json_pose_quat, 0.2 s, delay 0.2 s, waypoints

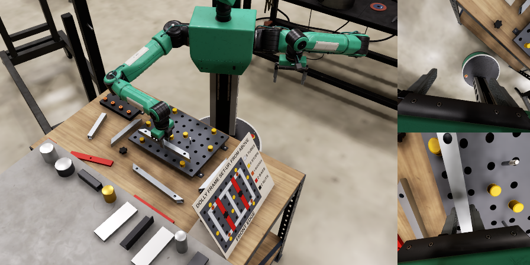R 616 -203 86, 0 0 -100, -89 46 0, 25. L 382 334 331, 0 0 -100, 0 -100 0, 110. Base. Camera 1726 176 1411, -67 -13 -74, -16 99 -3
{"right": {"position": [0.616, -0.203, 0.086], "rotation": [0.001, 0.518, -0.855, -0.002], "gripper": 0.025}, "left": {"position": [0.382, 0.334, 0.331], "rotation": [0.002, 1.000, 0.000, 0.002], "gripper": 0.110}, "base": [0.000, 0.000, 0.000]}

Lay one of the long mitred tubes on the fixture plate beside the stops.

{"right": {"position": [0.619, -0.203, 0.063], "rotation": [-0.001, 0.515, -0.857, 0.002], "gripper": 0.000}, "left": {"rotation": [-0.001, 1.000, 0.000, -0.001]}}
